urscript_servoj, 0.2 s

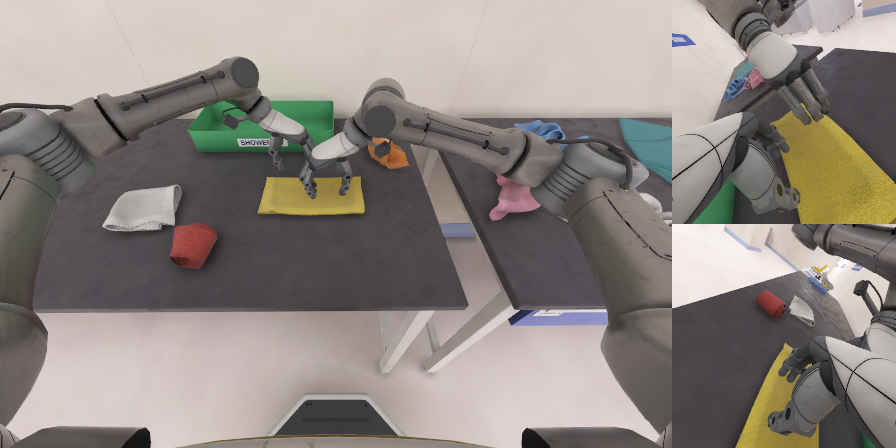R joints 71 40 -58 106 91 -64 -14, 598 21 72, 0 0 -100, 1 100 0, 54, tips 13 16 134, 25 86 135, 6 86 135, -11 86 131. L joints 77 49 -64 85 112 -66 -42, 694 112 73, -1 0 -100, -1 100 0, 53, tips 13 -16 134, 25 -85 135, 6 -86 135, -11 -86 131. Torso joints 588. Base. Head 0 49. Camera 134 0 483, 66 0 -75, 0 -100 0
servoj([1.2464, 0.7057, -1.0191, 1.8537, 1.5909, -1.1186, -0.2436]) # right
rq_move(123) # right
set_thumb([0.013, 0.016, 0.134]) # right
set_index([0.025, 0.086, 0.135]) # right
set_middle([0.006, 0.086, 0.135]) # right
set_ring([-0.011, 0.086, 0.131]) # right
servoj([1.3438, 0.8495, -1.1190, 1.4865, 1.9521, -1.1511, -0.7408]) # left
rq_move(124) # left
set_thumb([0.013, -0.016, 0.134]) # left
set_index([0.025, -0.085, 0.135]) # left
set_middle([0.006, -0.086, 0.135]) # left
set_ring([-0.011, -0.086, 0.131]) # left
set_torso([0.588])
set_base([0.000, 0.000, 0.0000])
set_head([0.0008, 0.8498])

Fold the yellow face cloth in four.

servoj([1.2556, 0.6352, -1.0475, 1.8060, 1.5557, -1.1027, -0.2241]) # right
set_thumb([0.013, 0.017, 0.134]) # right
servoj([1.3474, 0.7966, -1.1445, 1.4764, 1.9336, -1.1107, -0.7221]) # left
rq_move(125) # left
set_thumb([0.013, -0.017, 0.134]) # left
set_torso([0.586])
